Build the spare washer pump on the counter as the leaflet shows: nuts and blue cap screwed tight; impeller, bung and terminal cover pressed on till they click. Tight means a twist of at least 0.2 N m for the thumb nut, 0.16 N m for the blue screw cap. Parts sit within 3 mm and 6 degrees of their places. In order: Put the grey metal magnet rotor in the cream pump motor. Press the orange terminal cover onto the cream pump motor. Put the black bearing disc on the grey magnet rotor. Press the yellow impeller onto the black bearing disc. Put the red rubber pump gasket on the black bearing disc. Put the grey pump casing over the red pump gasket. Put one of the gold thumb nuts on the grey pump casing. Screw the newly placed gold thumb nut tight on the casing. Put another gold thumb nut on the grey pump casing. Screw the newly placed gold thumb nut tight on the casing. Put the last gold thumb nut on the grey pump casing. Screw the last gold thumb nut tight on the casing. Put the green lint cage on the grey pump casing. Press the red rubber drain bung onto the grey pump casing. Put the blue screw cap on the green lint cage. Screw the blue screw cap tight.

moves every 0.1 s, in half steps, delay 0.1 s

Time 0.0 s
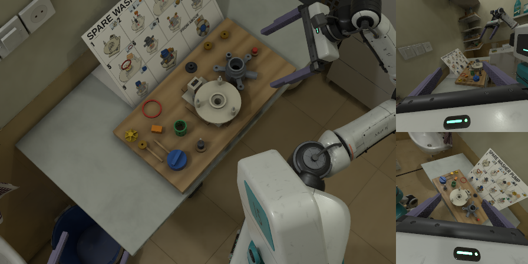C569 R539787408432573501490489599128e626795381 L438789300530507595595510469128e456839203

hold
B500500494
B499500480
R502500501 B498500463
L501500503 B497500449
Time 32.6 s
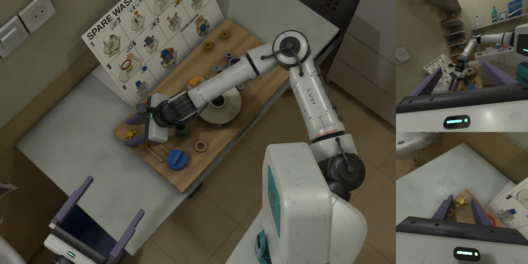C569 R443860390437578503505500600057e552782410 L448789327554507584583510446128e441839228

hold
hold
hold
R500500500500500500460
R500500500500498500460
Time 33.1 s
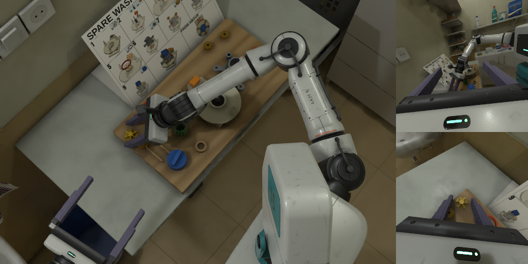C569 R442861390438578503504500600057e552783410 L448789327554507584583510446128e441839228

R500500500500500500460
hold
hold
R500500500500500500463
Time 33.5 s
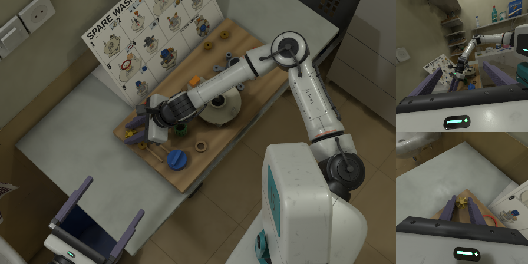C569 R442861390437578503504500600036e552783410 L448789327554507584583510446128e441839228

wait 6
R504478502
R514452504500504500500e520468500
R536436512499510497500
R559434520499514497500
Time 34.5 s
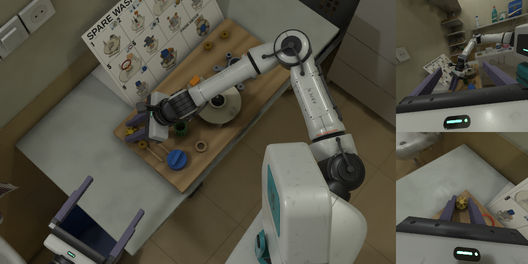C569 R445854391437578504507500600036e557777411 L448789327554507584583510446128e441839228

R578440527499516497500
R588448529499520497500
R593456532500524496500
R597460533502524496500e590496500
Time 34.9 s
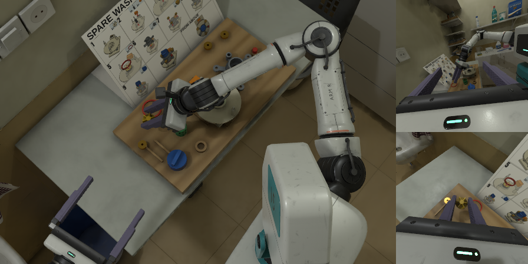C569 R462841396439579512520501598036e576774412 L448789327554507584583510446128e441839228

R601466535501524498500e596500493
R601470535500524500500
R602476536500524500500
R602484536501524498500
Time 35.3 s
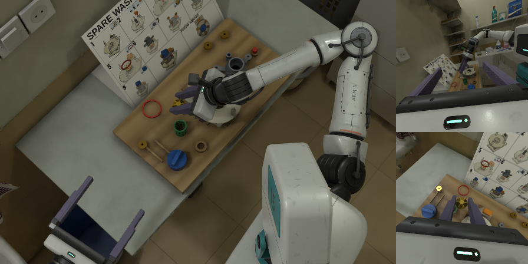C569 R487833404443578524540500592036e598778410 L448789327554507584583510446128e441839228

R597498533501520498500
R587514531500516500500
R559530520500512500500
R531538510
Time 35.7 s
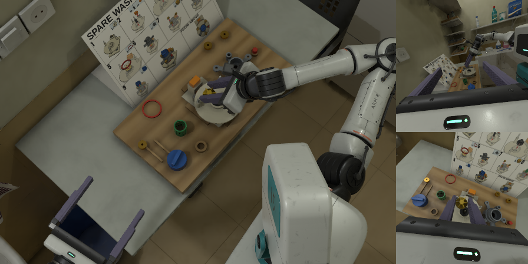C569 R505835410446578531551501586036e615791404 L448789327554507584583510446128e441839228

R511526505501502498500
hold
hold
hold
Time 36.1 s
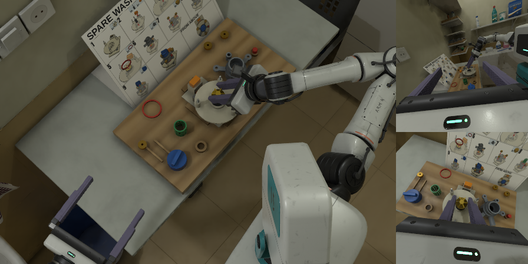C569 R507838411447578532551500586036e616792403 L448789327554507584583510446128e440839228

R500508500
R499518502
R499518502
R500514500
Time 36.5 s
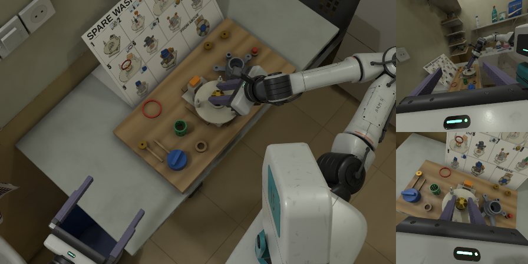C569 R507841411447578532551500586036e617793403 L448789327554507584583510446128e441839228

R500514500
R500516500
hold
hold
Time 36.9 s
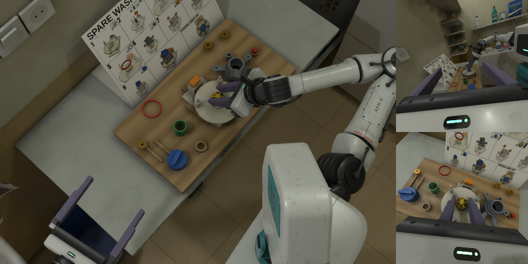C569 R507844411446578532551500586036e617793403 L448789327554507584583510446128e441839228

hold
R500508500
R500516500
R501522498
R502528501
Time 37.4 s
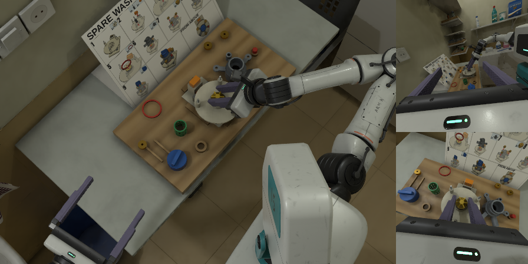C569 R506844411445577533551499586036e617793403 L448789327554507584583510446128e441839228

hold
R502526501
hold
hold
R502514501
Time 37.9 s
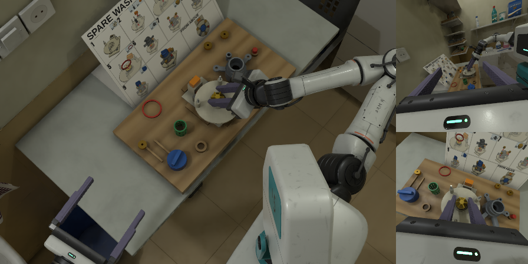C569 R506844411445577533551499586036e617794402 L448789327554507584583510446128e441839228

R502504501495502496513
R500502500
hold
R500500500
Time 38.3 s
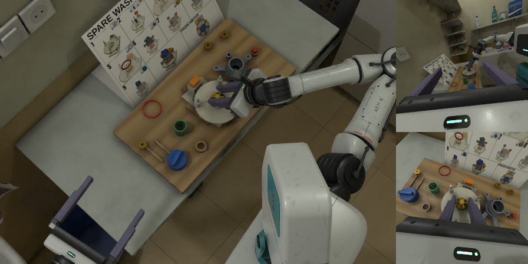C569 R507844411447578532552500585049e616793403 L448789327554507584583510446128e440839228

hold
hold
R498478499
R491456500500504500500
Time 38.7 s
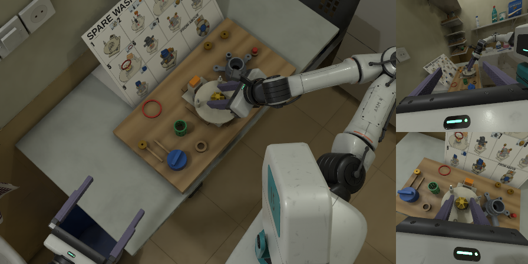C569 R506842411447578532552500585049e616793403 L448789327554507584583510446128e440839228

R465452499500510500500
R436458499499516497531
R417478499499520497500e379414533
R408498500501524498500
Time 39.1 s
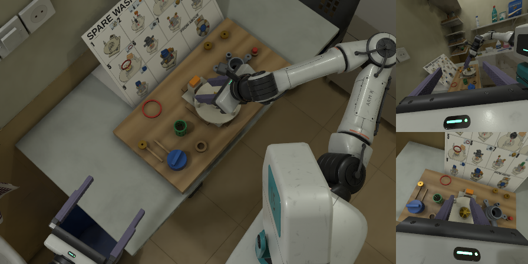C569 R492834411453579539563500577049e598779410 L448789327554507584583510446128e441839228

R405512501500526500500
R404522498499524502500
R408532500501524503500
R415540498502524501500e375492480
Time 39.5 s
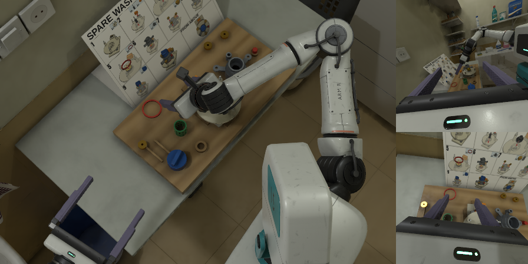C569 R473838411460579546576500565080e567770411 L448789327554508584583510446128e441839228

R426550499502520501500
R443556500503516503500
R466554502503512503500
R486544502501506503500
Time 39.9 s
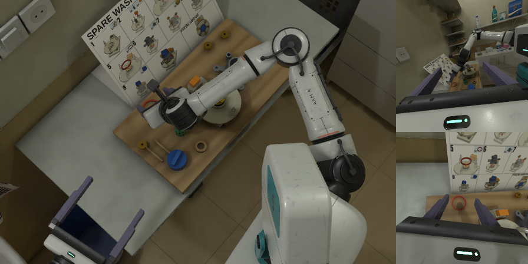C569 R460849411466578552584500555080e547774407 L448789327554508584583510446128e440839228

R497524501
R502508501
R502502501500500500500
hold
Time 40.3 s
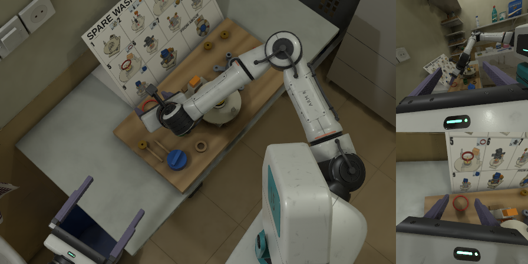C569 R460853411466578553584500554080e547776407 L448789327554507584583510446128e440839228

R499504502
R497516503
R495528506
R495532506
R495530506500502500500e488508497
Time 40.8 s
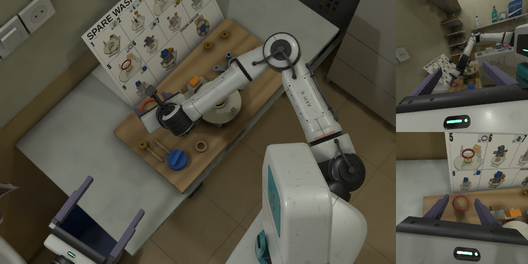C569 R459858412466578552584500554080e545778407 L448789327554507584583510446128e440839228

R496524505
R495516502
R499510502
R499506502500500500460
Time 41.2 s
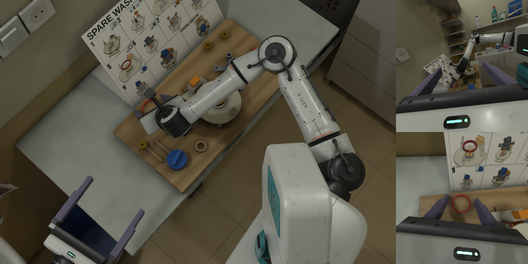C569 R458861413467578553585500553080e543779406 L448789327554507584583510446128e441839228

R499506502500500500460
R499506502500500500460
hold
R499506502498500499465
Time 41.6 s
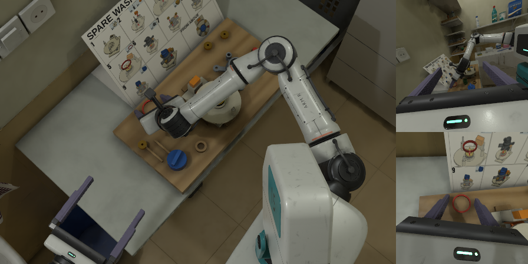C569 R458861413467578553585500553058e543779406 L448789327554507584583510446128e441839228

hold
R499506502500500500500
hold
R499506502500500500497
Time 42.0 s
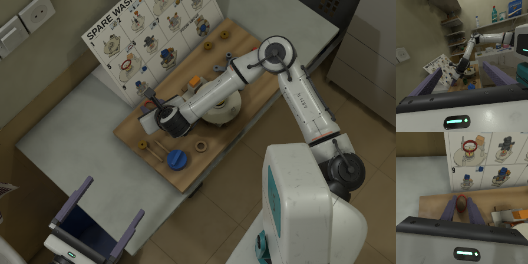C569 R458861413467578553585500553034e543779406 L448789327554507584583510446128e441839228

hold
hold
hold
R501482503498496499500
R505456502497490497500
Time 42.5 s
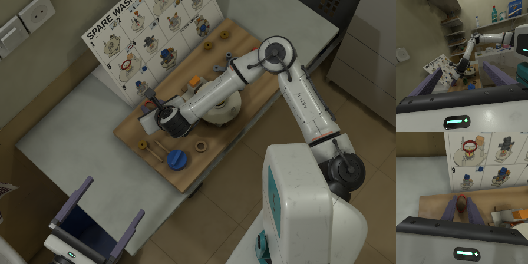C569 R458858413466579552584500555032e544779407 L448789327554507584583510446128e441839228

R518428499497480497500
R532416497495472496500
R547422499495468496500
R558436498495464496500e607480516
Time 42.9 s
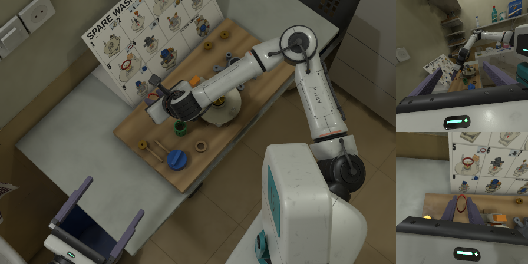C569 R465843413460581543572499569032e561772410 L448789327554507584583510446128e441839228

R567450498497464497500e613494512
R570460497496464498500e616512507
R572470498498464499500
R576476497499462502500
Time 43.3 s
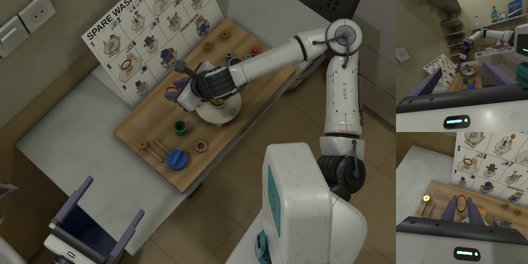C569 R482833412449582527547500588032e586774411 L448789327554507584583510446128e441839228

R580480497498462504500
R583488496500464504500
R583506496501468503500
R579522496503472503500
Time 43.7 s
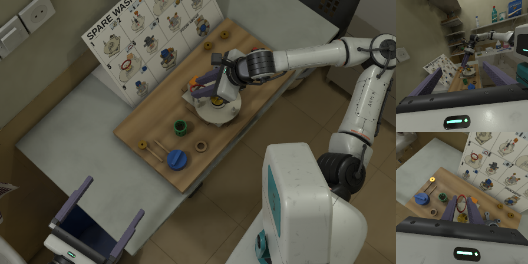C569 R501832411441579513522501598032e612789405 L448789327554507584583510446128e441839228

R554536498501478503500
R527540499499486502500
R509526500500494500500
R503510499
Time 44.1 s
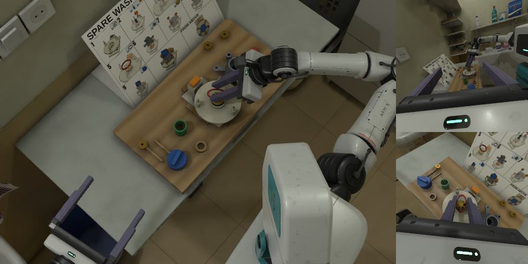C569 R506838410438578508513500599032e622797399 L448789327554507584583510446128e441839228

hold
hold
R499510502
R499518502
R500518500
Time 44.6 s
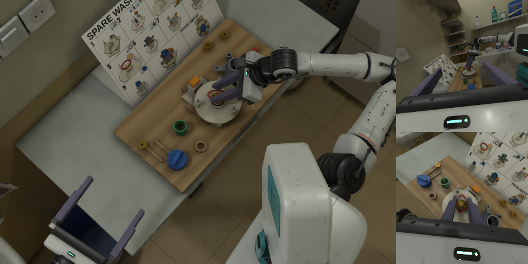C569 R506840410439578508513500599032e622797399 L448789327554507584583510446128e441839228

R500514500
R501522498505500498500
R498522499512500497500
R500514496517500497490
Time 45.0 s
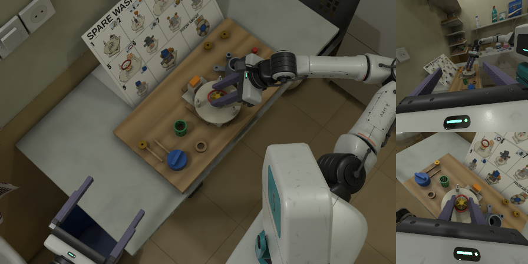C569 R506844410439578510513497599044e622797399 L448789327554508584583510446128e441839228

R501512494516500499500
R500510496509500500500
R500506500
R501504507
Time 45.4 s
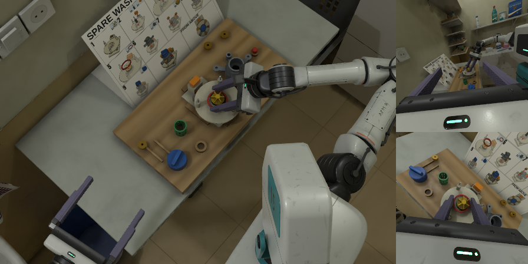C569 R506846409440578517513488598054e622797399 L448789327554507584583510446128e441839228

R502502510
R501500507
R499500506
R499504506497502501500
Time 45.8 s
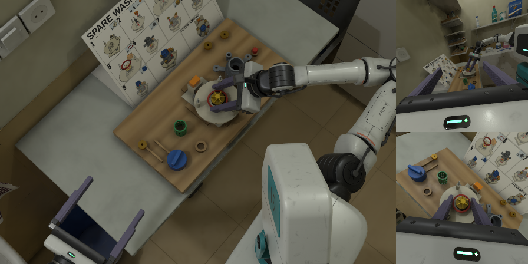C569 R506846410440578517513489599056e622797399 L448789327554507584583510446128e441839228

R499506506493502501500
R500508504491500500500
R500508504491500500500
R499508502490500502500
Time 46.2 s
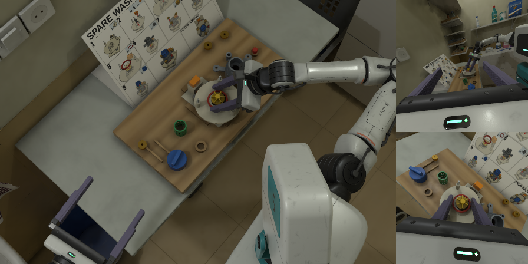C569 R506847410439579512513495599057e622797399 L448789327554507584583510446128e441839228

R499508502492502503500
R499506502496502500500
R499504502498500499500
hold
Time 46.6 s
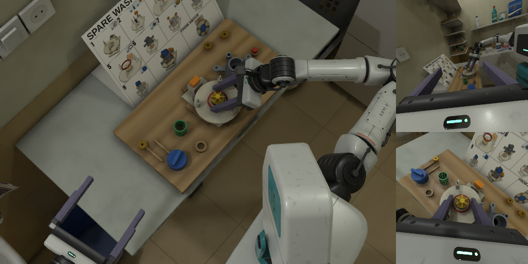C569 R506848410438578508513500599057e623797398 L448789327554507584583510446128e441839228

hold
R499504502500500500513
hold
hold
hold
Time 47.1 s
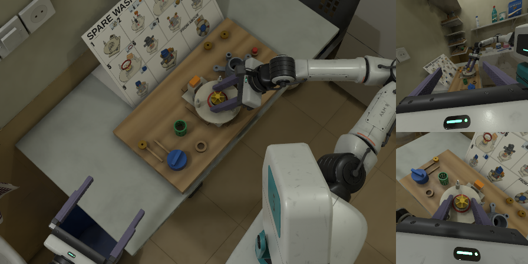C569 R506848410438578508513500599067e623798398 L448789327554507584583510446128e441839228

hold
hold
hold
R501480498501498498500
R500458500501496498500
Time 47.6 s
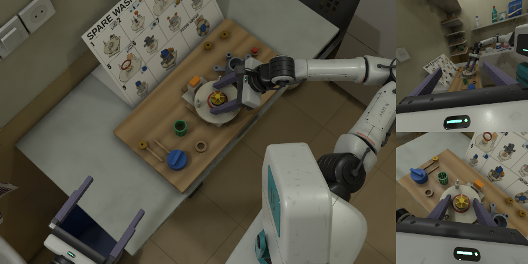C569 R506847410439579508513500599070e622797399 L448789327554507584583510446128e441839228

R501436503500494500500
R505424509498490499503
R512420521499484497500
R522428534500482496500
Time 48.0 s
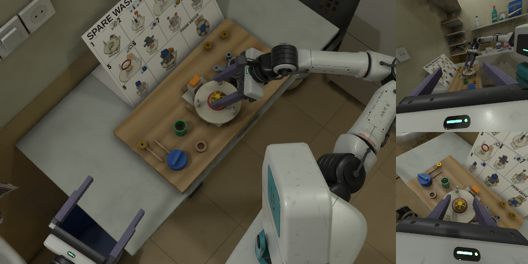C569 R507833412439579504507500600070e621795400 L448789327554507584583510446128e441839228

R531464552501480498500
R540504567501480498500
R543536570501480498500
R541550565500482500500
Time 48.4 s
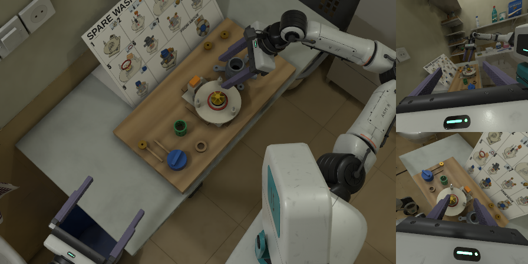C569 R515828424440580495491500600073e622796399 L448789327554507584583510446128e441839228

R536554556500486500500
R530552549500488500500
R520544533501492498500
R512534521503496499500
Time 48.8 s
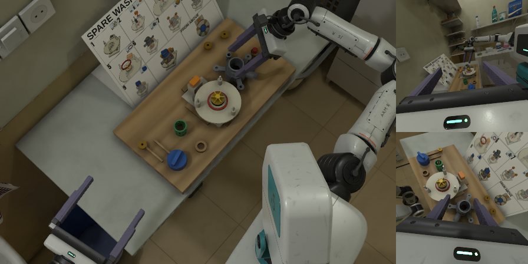C569 R523841436441580487480501598073e622796399 L448789327554507584583510446128e441839228

R507518510
R501506503500500500500
hold
hold
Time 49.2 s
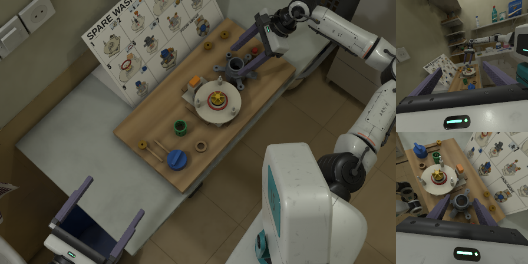C569 R523843437441580487479500598073e621796399 L448789327554507584583510446128e441839228

hold
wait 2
R500498500
hold
hold
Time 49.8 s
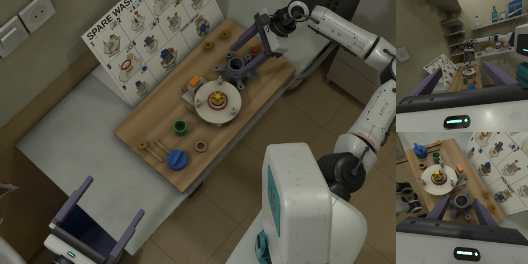C569 R523843437441580487479500598073e621796399 L448789327554507584583510446128e441839228

hold
R496516500
R492530498
R490532498
R492528498
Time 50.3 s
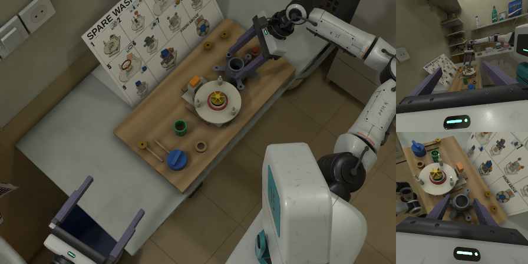C569 R522848437441580487479500598073e621796400 L448789327554507584583510446128e441839228

R494522499
R496518498
R498510499
hold
